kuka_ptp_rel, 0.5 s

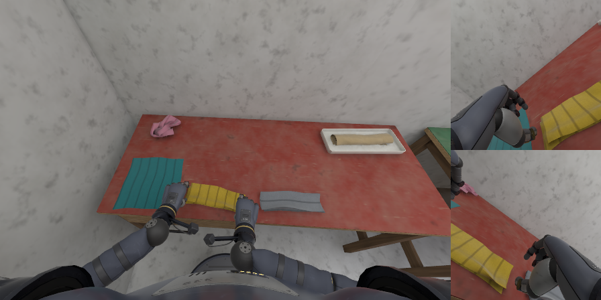R joints -2 23 -69 107 -56 -77 89, 354 -60 914, 42 -6 -90, 90 -13 43, 23, tips 15 20 124, 15 73 125, 7 44 74, -10 40 66, -22 39 59. L joints -13 36 -41 112 -42 -39 73, 406 157 916, 41 -6 -91, -90 14 -42, 23, tips 15 -20 124, 15 -73 125, 7 -43 74, -10 -40 66, -21 -40 60. Torso joints 904. Base. Head 0 54. Camera 123 0 1607, 58 0 -81, 0 -100 0

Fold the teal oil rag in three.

R: PTP_REL {A1 0.03, A2 -0.19, A3 -0.03, A4 -0.08, A5 -0.05, A6 -0.06, A7 -0.08}
L: PTP_REL {A1 -0.21, A2 -0.11, A3 0.09, A4 0.11, A5 -0.23, A6 -0.24, A7 0.07}
L: GRIP(23.1)
SET_base({forward 12.3, left 1.0, turn_left 10.34})
